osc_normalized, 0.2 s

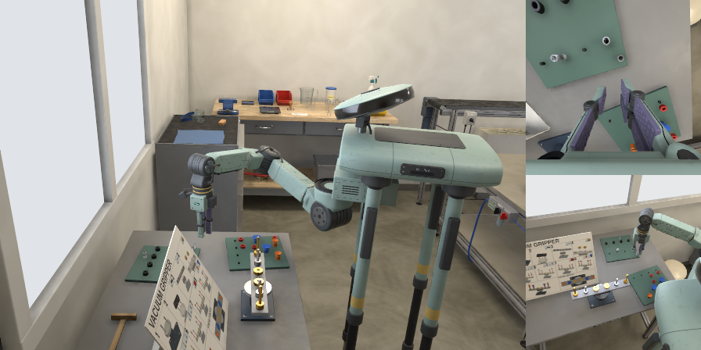R 659 109 106, -1 0 -100, -11 -99 0, 24. Base. Camera 183 1428 860, 19 -91 -36, -98 -21 4

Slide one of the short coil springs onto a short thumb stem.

[0.160, -0.071, -0.129, 0.000, 0.000, 0.000, 0.60, 0.000, 0.000, 0.000]
